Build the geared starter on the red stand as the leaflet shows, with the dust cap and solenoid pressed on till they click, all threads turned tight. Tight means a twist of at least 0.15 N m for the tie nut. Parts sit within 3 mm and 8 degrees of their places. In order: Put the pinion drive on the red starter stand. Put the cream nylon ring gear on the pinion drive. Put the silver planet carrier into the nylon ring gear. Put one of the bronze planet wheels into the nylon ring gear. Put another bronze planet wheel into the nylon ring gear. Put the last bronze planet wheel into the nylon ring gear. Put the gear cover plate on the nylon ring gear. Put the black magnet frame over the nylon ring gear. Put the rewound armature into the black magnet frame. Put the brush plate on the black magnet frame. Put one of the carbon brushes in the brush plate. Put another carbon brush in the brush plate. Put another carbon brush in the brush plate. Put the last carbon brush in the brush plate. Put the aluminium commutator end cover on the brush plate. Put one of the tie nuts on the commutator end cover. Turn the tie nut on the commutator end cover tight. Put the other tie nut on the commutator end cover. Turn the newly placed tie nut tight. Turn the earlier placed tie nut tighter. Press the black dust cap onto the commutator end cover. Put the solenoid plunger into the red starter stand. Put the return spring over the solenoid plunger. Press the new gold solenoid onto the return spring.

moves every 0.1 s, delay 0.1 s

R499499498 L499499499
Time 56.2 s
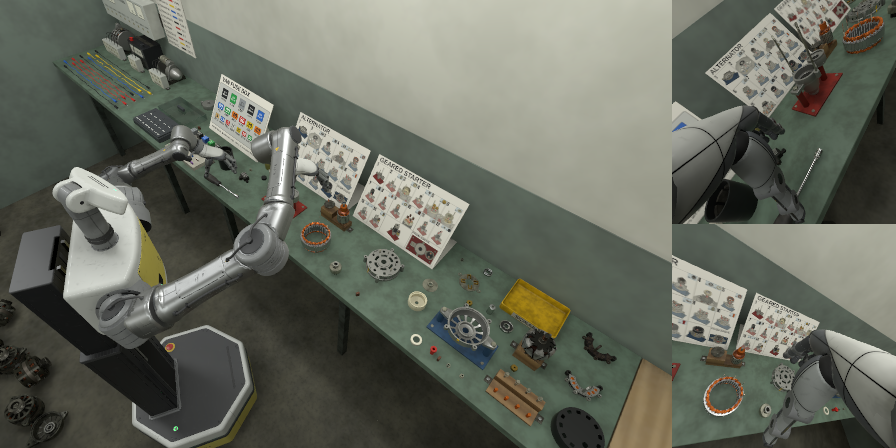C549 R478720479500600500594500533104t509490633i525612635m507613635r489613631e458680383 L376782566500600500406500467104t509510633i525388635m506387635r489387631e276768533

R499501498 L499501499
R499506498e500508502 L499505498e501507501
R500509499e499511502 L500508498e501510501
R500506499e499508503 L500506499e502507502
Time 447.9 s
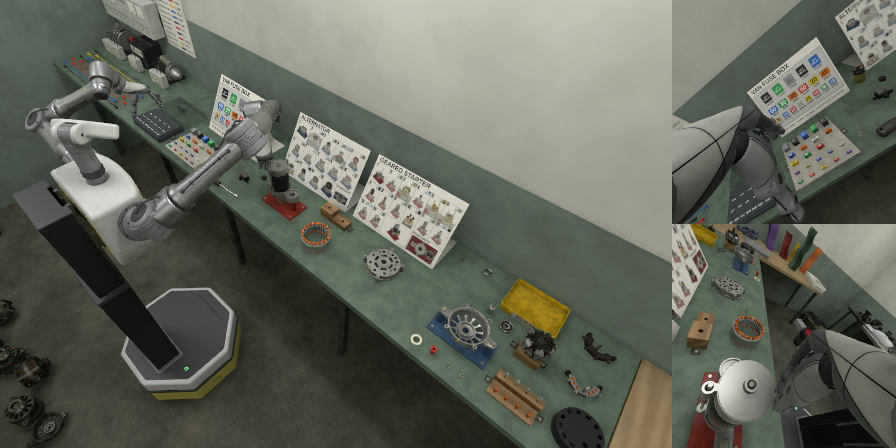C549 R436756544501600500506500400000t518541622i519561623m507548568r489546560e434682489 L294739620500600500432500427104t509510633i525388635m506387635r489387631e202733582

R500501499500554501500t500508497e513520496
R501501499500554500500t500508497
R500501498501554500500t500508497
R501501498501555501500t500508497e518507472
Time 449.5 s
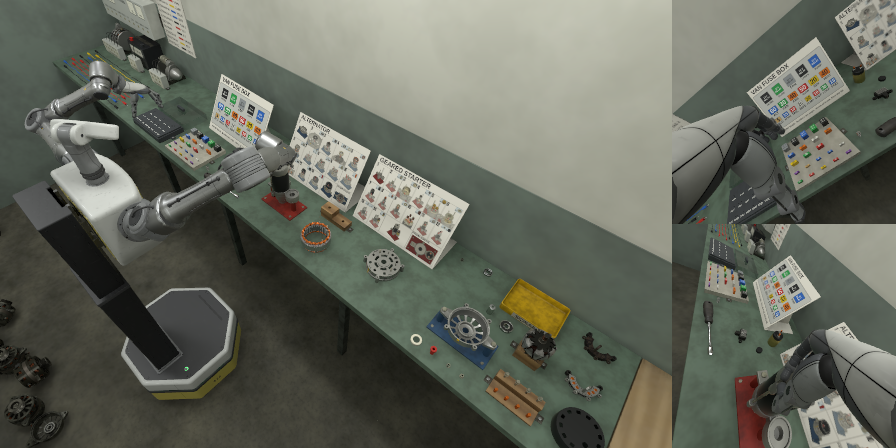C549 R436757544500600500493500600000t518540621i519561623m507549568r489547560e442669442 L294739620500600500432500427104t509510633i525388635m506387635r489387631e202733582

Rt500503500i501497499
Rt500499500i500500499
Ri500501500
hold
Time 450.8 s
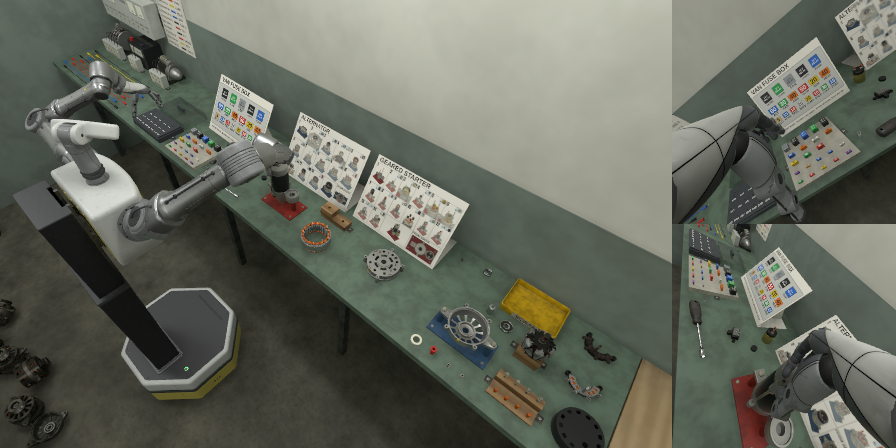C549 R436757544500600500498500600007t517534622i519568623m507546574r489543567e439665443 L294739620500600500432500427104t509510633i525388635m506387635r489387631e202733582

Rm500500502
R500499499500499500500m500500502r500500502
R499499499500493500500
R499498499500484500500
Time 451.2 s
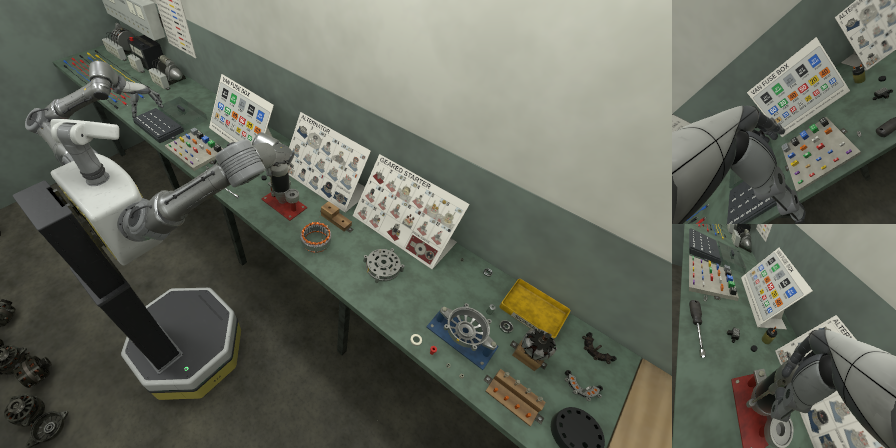C549 R436757544500600500496500600008t517533622i519568624m507547579r489543571e440667442 L294739620500600500432500427104t509510633i525388635m506387635r489387631e202733582

R500498499500469500500
R501499498500455500500
R502500498500449501500
R500500499500447501500
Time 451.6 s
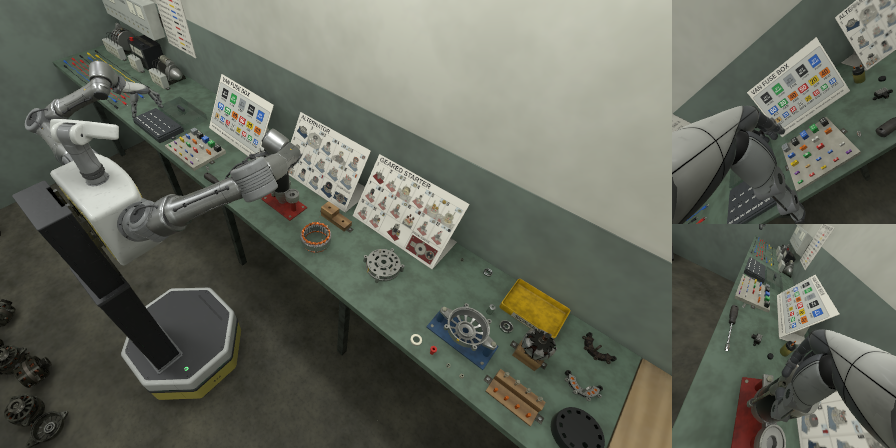C549 R436757544501600499454501589008t517533622i519568624m507547580r489543571e448680441 L294739620500600500432500427104t509510633i525388635m506387635r489387631e202733582

R499499500500446501500
R498499500500447501500
R498499500500447501500e494513553
R498500499499447500500
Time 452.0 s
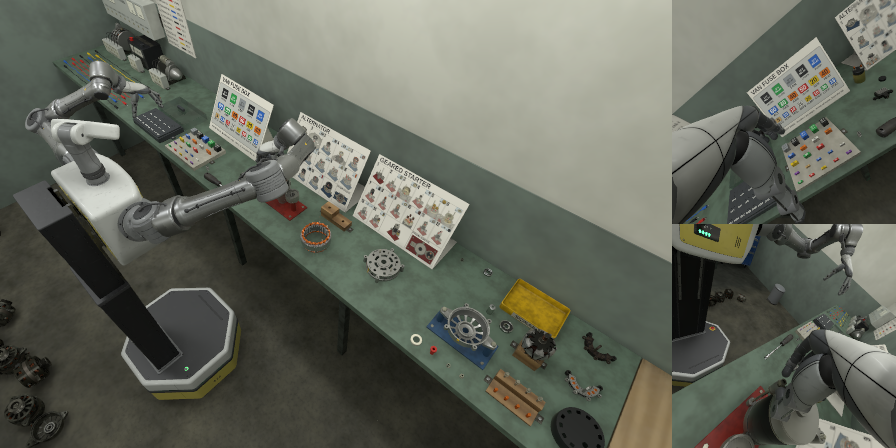C549 R436757544500600501404500528008t517533622i519568624m507547580r489543571e452692456 L294739620500600500432500427104t509510633i525388635m506387635r489387631e202733582

R499500499499447499500
R499499499499446499500
R499499499499447499500
R498499499498447499500e478492538
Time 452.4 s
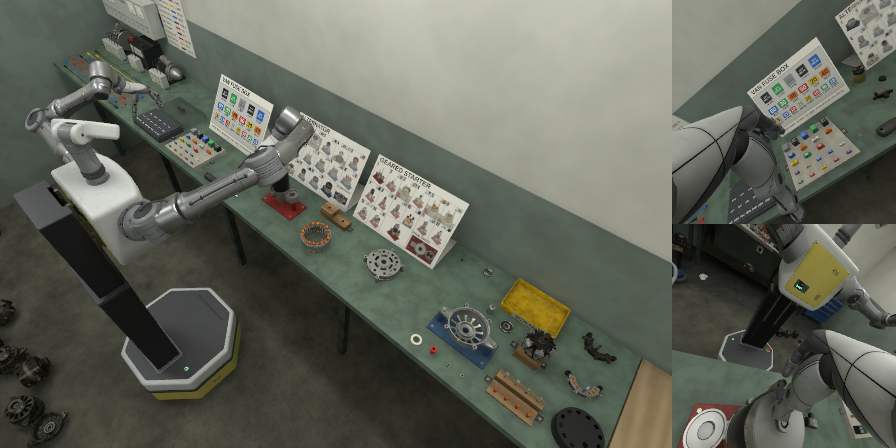C549 R436757544499600502419500441008t517533622i519568624m507547580r489543571e445695480 L294739620500600500432500427104t509510633i525388635m506387635r489387631e202733582

R499499499499446498500e474478532
R499498498499446498500e472469524
R499498497499447498500
R500498498500447499500e484478505
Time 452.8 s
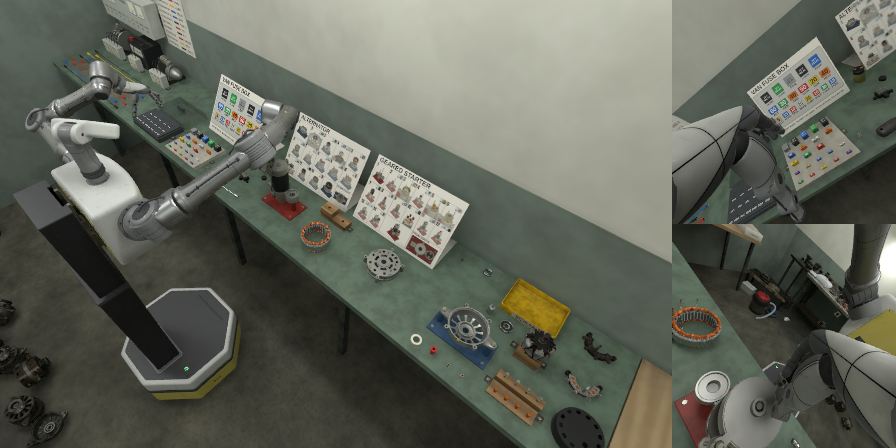C549 R436757544499600501487500401008t517533622i519568624m507547580r489543571e436684489 L294739620500600500432500427104t509510633i525388635m506387635r489387631e202733582

R501499498500447499500
R501498498500447498500
R500498499500446499500
R500498498500446499500e502482478
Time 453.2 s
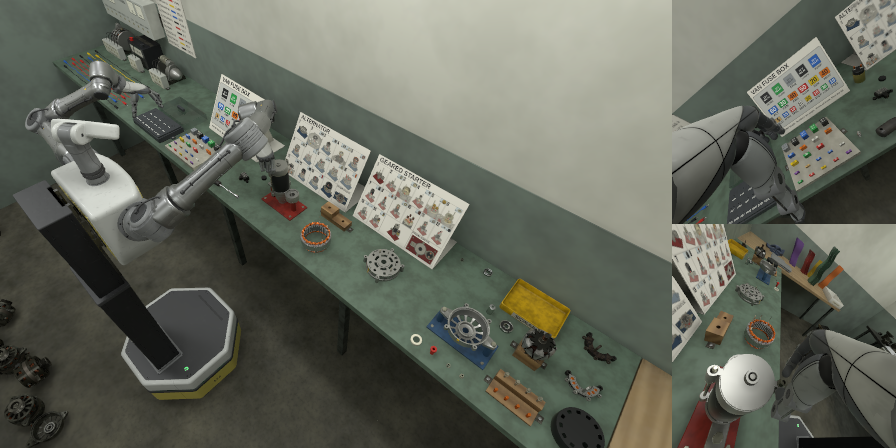C549 R436757543499600500554501416008t517533622i519568624m507547580r489543571e433677486 L294739620500600500432500427104t509510633i525388635m506387635r489387631e202733582

R500498498501447499500
R500498498501447500500
R500499498501447500500
R500499498501447500500
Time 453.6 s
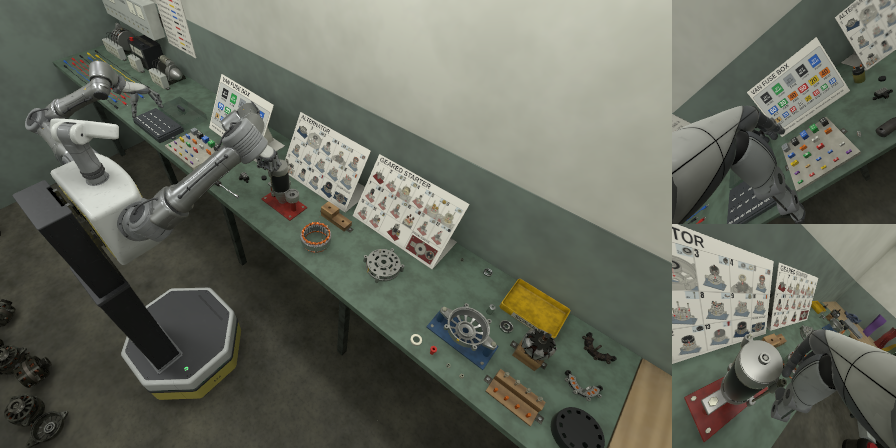C549 R436757543499600499598501481008t517533622i519568624m507547580r489543571e437671473 L294739620500600500432500427104t509510633i525388635m506387635r489387631e202733582

R500499499501446500500
R500499499501449500500
R501498498502467500500
R501498498502488500500
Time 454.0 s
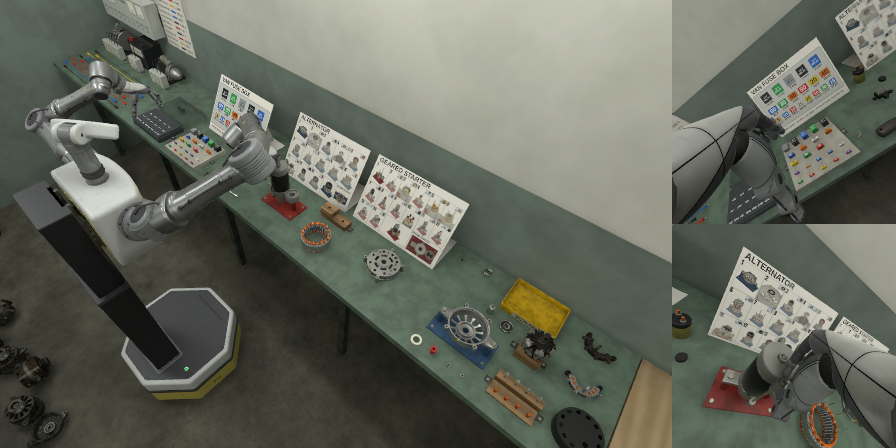C549 R436757543500600498582501557008t517533622i519568624m507547580r489543571e444675453 L294739620500600500432500427104t509510633i525388635m506387635r489387631e202733582

R499499499
hold
hold
hold
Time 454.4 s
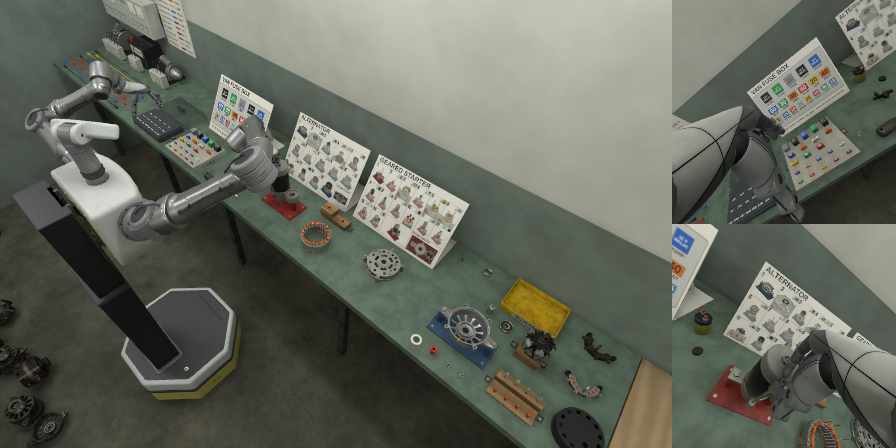C549 R436756544500600500576500565008t517533622i519568624m507547580r489543571e445676449 L294739620500600500432500427104t509510633i525388635m506387635r489387631e202733582

hold
R500500498
R500500498
hold
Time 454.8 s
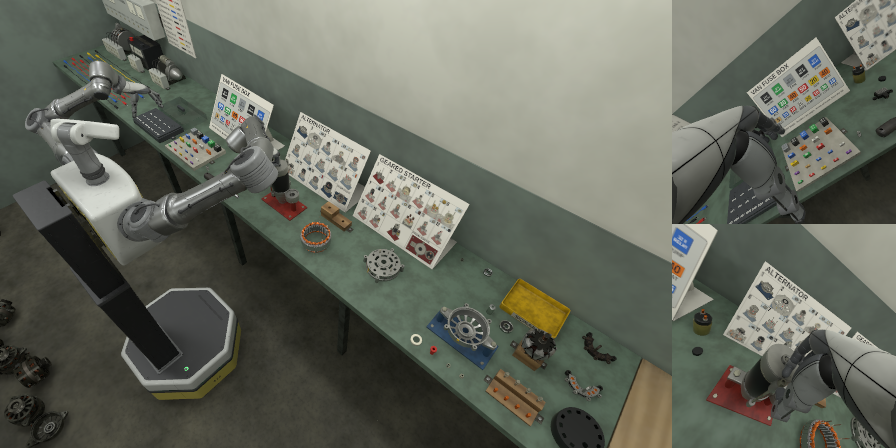C549 R436757543500600500576500565008t517533622i519568624m507547580r489543571e446676449 L294739620500600500432500427104t509510633i525388635m506387635r489387631e202733582

hold
R500500499
Rt501502500i500498500
Rt501505500i500495500
Rt501505500
Rt501505500i500495500
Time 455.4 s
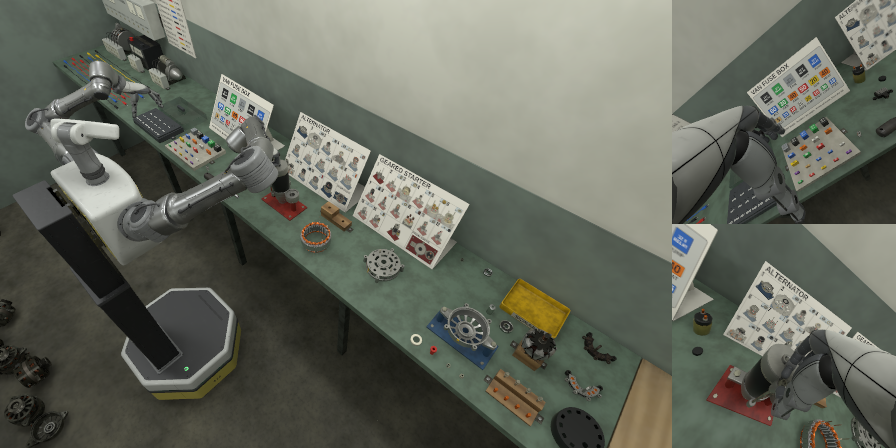C549 R436757543500600500576500565002t517537623i519564624m507547580r489543571e446676449 L294739620500600500432500427104t509510633i525388635m506387635r489387631e202733582

Rt501505500i501495500
Rt501505500i501495500
Rt500503499i500497498
Rt501506497i501494496m500500498r500500497
Rt501510495i502490494m500500496
Rt501510496r500500497
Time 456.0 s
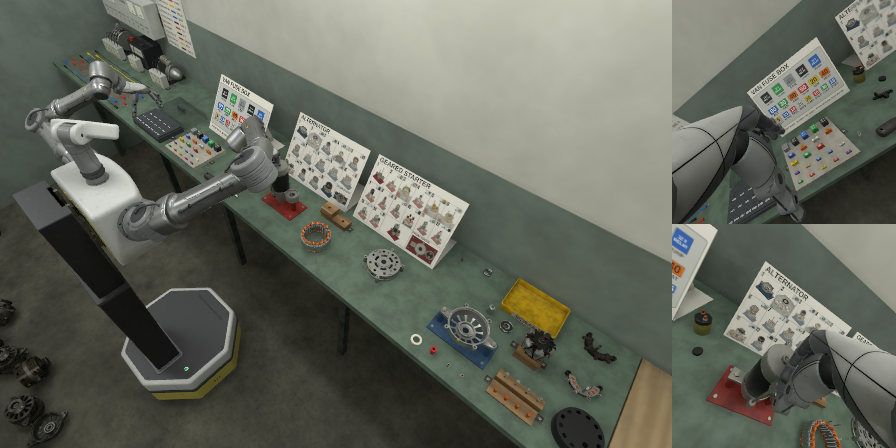C549 R436757543500600500576500565000t518540623i519562624m507547579r489543571e446676449 L294739620500600500432500427104t509510633i525388635m506387635r489387631e202733582

R500500499500503500500t501510496m500500497r500500497
R500500499500522500500t501510497m500500497r500500497
R499500499500543501500t501510497m500500497r500500497e485488543
R499500499500553500500t501509497m500500497r500501497
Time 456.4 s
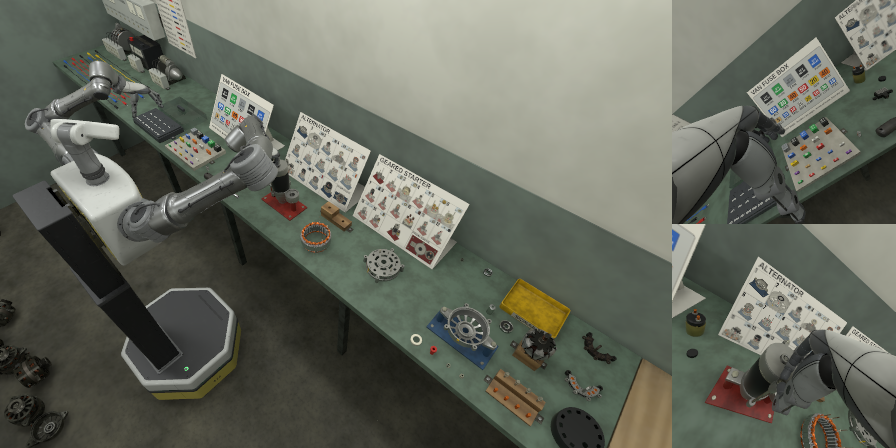C549 R436757543500600500584500554000t518540622i519562624m507547575r489543566e445675453 L294738620500600500432500427104t509510633i525388635m506387635r489387631e202733582

R499500499499555499500t501509496m500500497r500501497
R500500499499555499500
R500500499499555500500t501509497m500500497r500501498e485508544
R500500499499555500500
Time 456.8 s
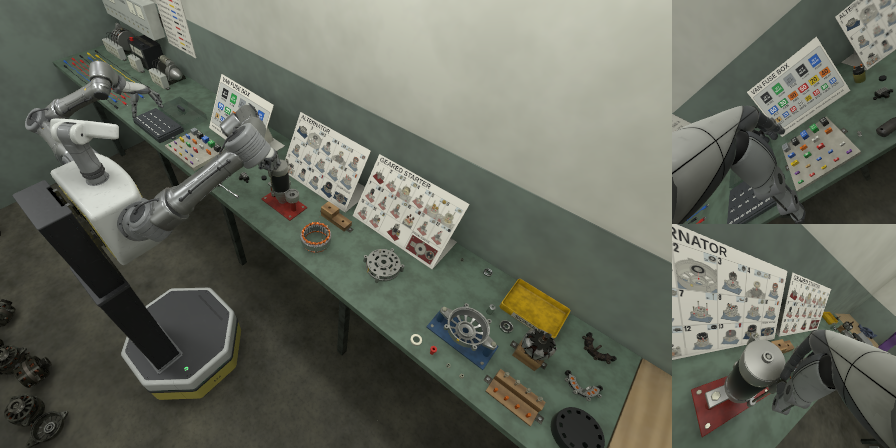C549 R436757543500600501594500465000t518540622i519562624m507547571r489544563e436674478 L294739620500600500432500427104t509510633i525388635m506387635r489387631e202732582

R499500499499554500500e488511533
R500500499500555500500t501510497i501491496m500501499r500501499e490511527
R500500499500555500500
R500500499500554500500
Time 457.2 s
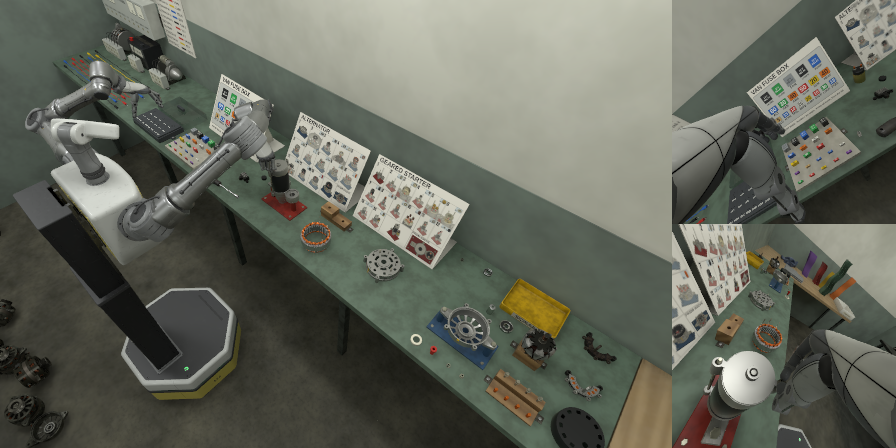C549 R436757544500600500547500412000t518541622i519561623m507547569r489545561e433677487 L294739620500600500432500427104t509510633i525388635m506387635r489387631e202732582

R500501498500554500500e508520506
R500501498500554501500
R500501499500555501500
R501501498500555501500
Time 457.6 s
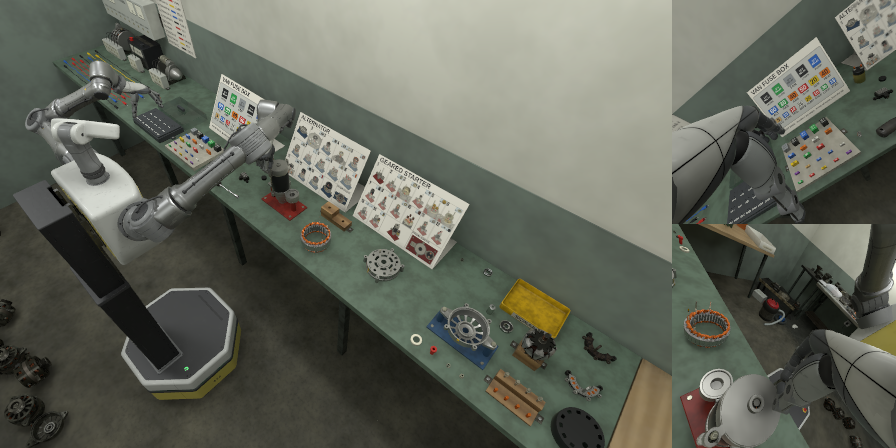C549 R436757544501600500467500406000t518541622i519561623m507548568r489546561e436685489 L294739620500600500432500427104t509510633i525388635m506387635r489387631e202733582

R501501498501555501500
R500501498501554500500
R500501498501555501500
R500500498501555501500
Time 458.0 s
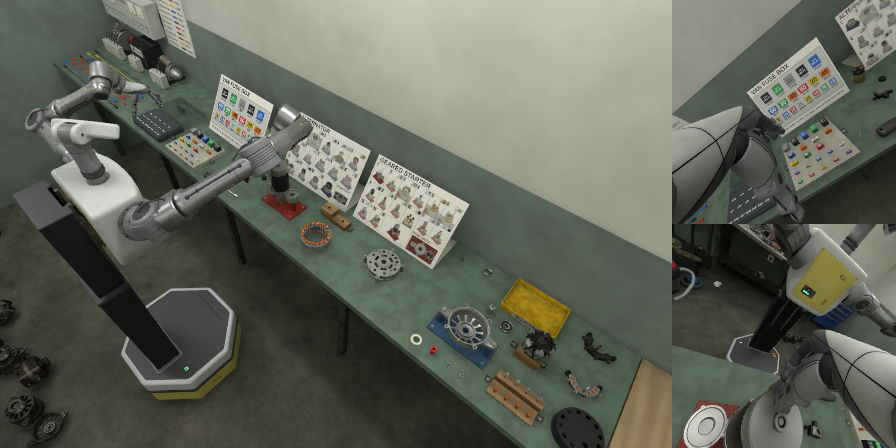C549 R436757544501600499408501460000t518540622i519561623m507548568r489546561e444688477 L294739620500600500432500427104t509510633i525388635m506387635r489387631e202733582

R500500498501555501500e511491451
R500500498502555500500
R500500498502555500500
R500501498502555500500
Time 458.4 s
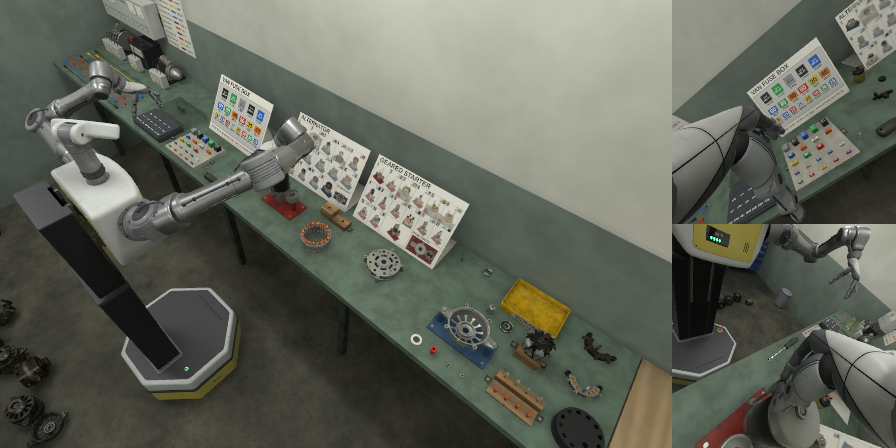C549 R436757544501600498409501541000t518540622i519561623m507548568r489546561e449684456 L294739620500600500432500427104t509510633i525388635m506387635r489387631e202733582

R500501498502554500500e494484465
R500501498501553500500e489478477
R499501499501550500500
R499500499502532500500
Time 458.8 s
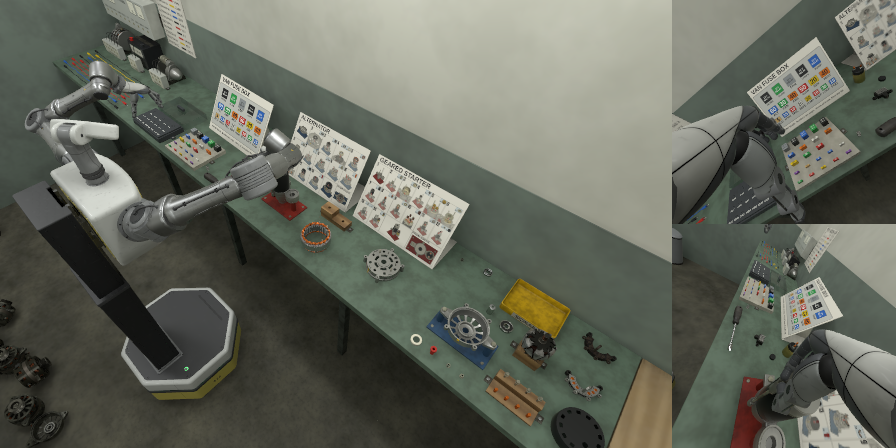C549 R436757544500600498468502595000t518540622i519561623m507548568r489546561e445675442 L294739620500600500432500427104t509510633i525388635m506387635r489387631e202733582

R499500498502512499500t501508497i501494498
Rt500503499i500497499
Rt500499500i500500499
Ri500500499
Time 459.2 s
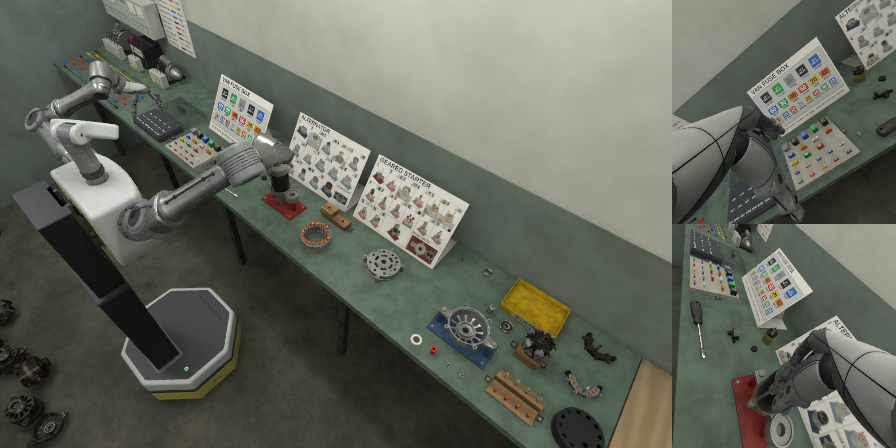C549 R436757544500600500497500600000t518540622i519561623m507548568r489546561e439665443 L294739620500600500432500427104t509510633i525388635m506387635r489387631e202732582

Rt500499500i500501500
Ri500501500
Rt500498500i500502500
Rt499494500i499506500m500499503r500499503
Ri499505500m500500506r500499506
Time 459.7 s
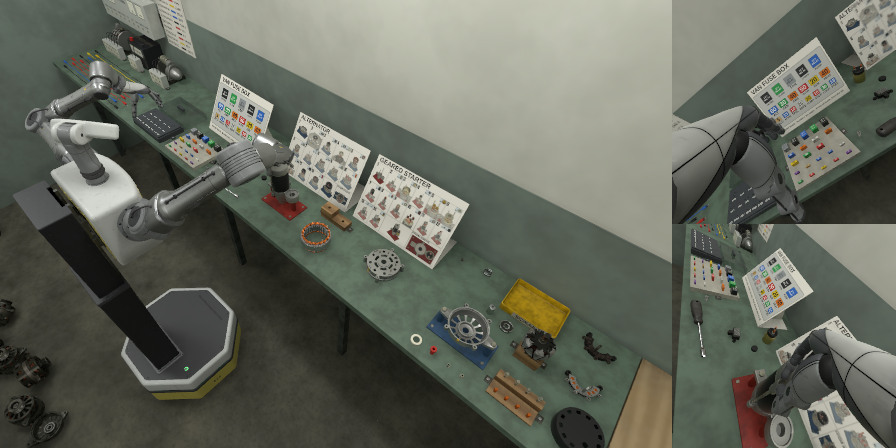C549 R436757544500600500497500600002t517538623i519563623m507548568r489546561e439665443 L294739620500600500432500427104t509510633i525388635m506387635r489387631e202733582

R500499499t500497500m500500506r500498507
Rm500500507r500499506
Rm500500506r500499504
Rm500500502
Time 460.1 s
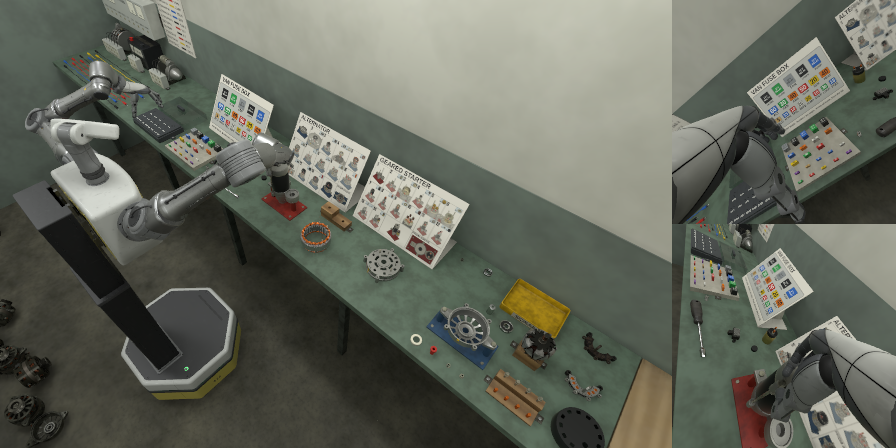C549 R436757544500600500497500600009t517533623i518569623m507547575r489544568e439665443 L294739620500600500432500427104t509510633i525388635m506387635r489387631e202733582

Rm500500502r500500502
Rr500500501
R500498498
R500487498
R500474498500499500500
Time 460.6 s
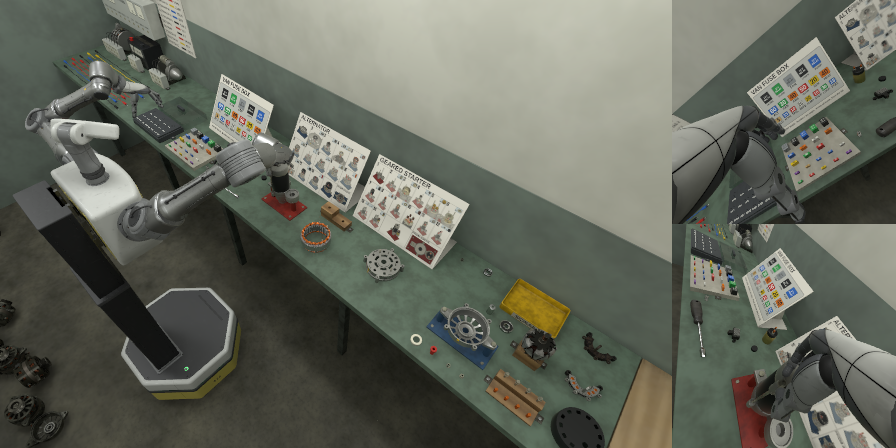C549 R436757544500600500497500600009t517533623i518569623m507547579r489544571e439665443 L294739620500600500432500427104t509510633i525388635m506387635r489387631e202733582

R500469498500493500500
R500472497500487500500
R501479496500483501500e515522490
R502486495500481501500e517525493
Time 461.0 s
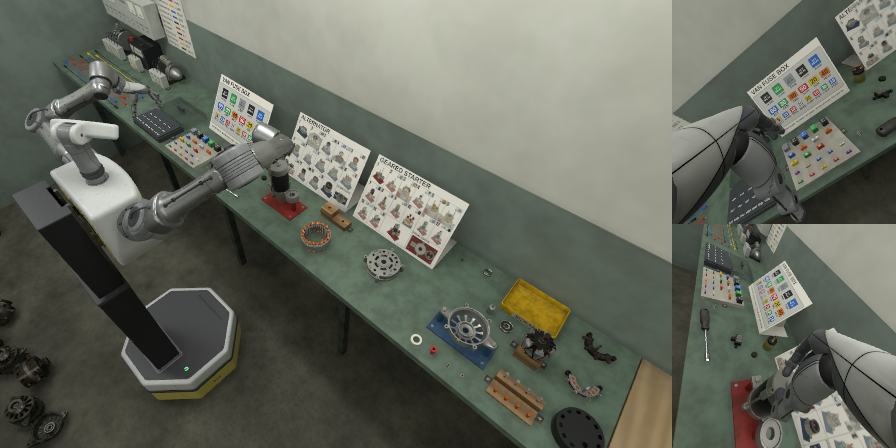C549 R436745543501600500486500599009t517533623i518569623m507547580r489544571e439665438 L294739620500600500432500427104t509510633i525388635m506387635r489387631e202733582

R502490495500481500500e513521498
R500491496500481500500e510516503
R499492496500481501500e508513506
R499493495500481501500
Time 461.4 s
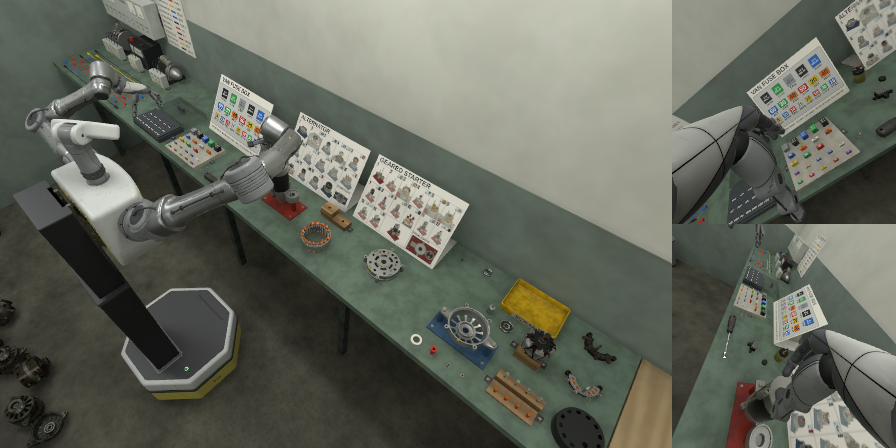C549 R436740542500600500455500589009t517533623i518569623m507547580r489544571e445675436 L294739620500600500432500427104t509510633i525388635m506387635r489387631e202733582

R500494495500481500500
R501494496500481500500
R500494496500481501500
R500495496499481501500
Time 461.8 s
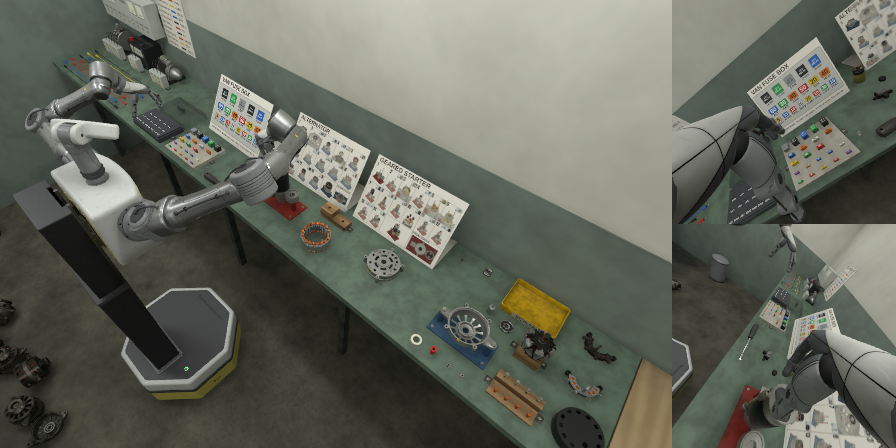C549 R437737540500600501434500575009t517533623i518569623m507547580r489544571e447678439 L294739620500600500432500427104t509510633i525388635m506387635r489387631e202733582

R500495495499481500500
R499495496500481500500
R499496496500482500500
R500496495500482500500
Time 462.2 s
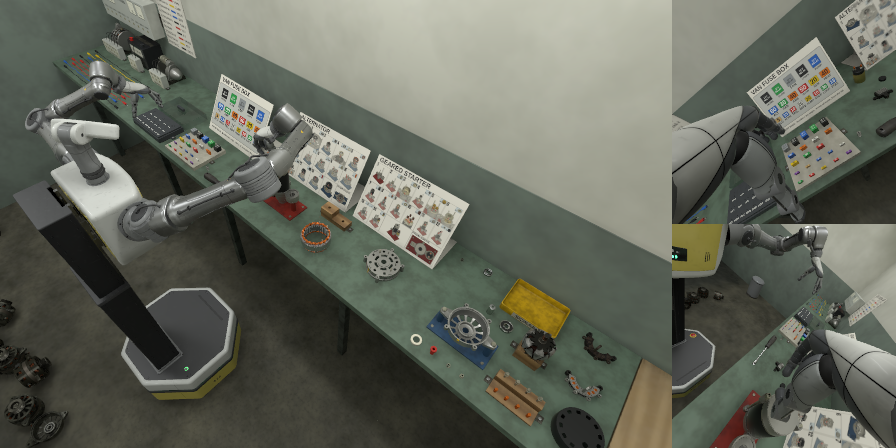C549 R436735539499600501413499549009t517533623i518569623m507547580r489544571e448681446 L294739620500600500432500427104t509510633i525388635m506387635r489387631e202733582

R500496495500481500500
R500496496499481500500
R500496496499481500500
R500496495499481499500e497500519
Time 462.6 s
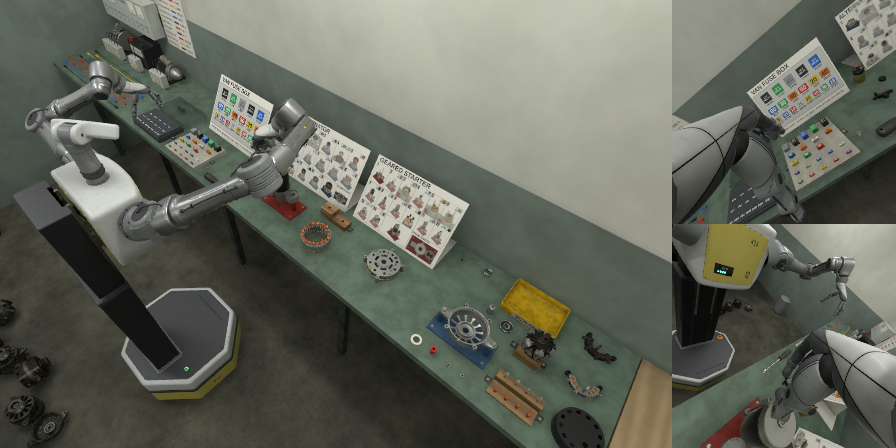C549 R436734537499600501403499526009t517533623i518569623m507547580r489544571e448682451 L294739620500600500432500427104t509510633i525388635m506387635r489387631e202733582

R500496495500481499500e496499519
R500495496500481500500e496499519
R500496496499481500500e495498520
R500496496499481500500e494497519
